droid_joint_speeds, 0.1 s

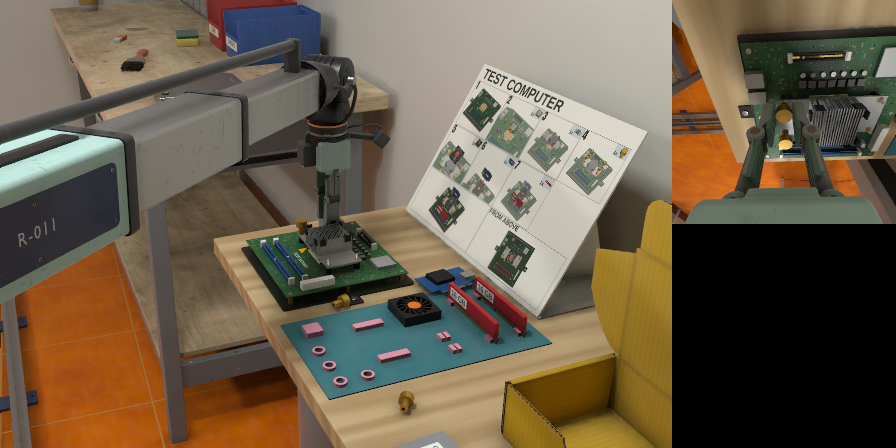R joints -46 85 219 219 0 -86 46, 672 641 65, 0 0 -100, 0 -100 0, 19. Torso joints 695. Base. Camera 205 -542 628, 34 84 -42, 93 -38 -1

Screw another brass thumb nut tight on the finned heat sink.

[0.00, 0.00, 0.000, 0.000, 0.00, 0.00, 0.00, 0.80, 0.000, 0.000, 0.000, 0.00]
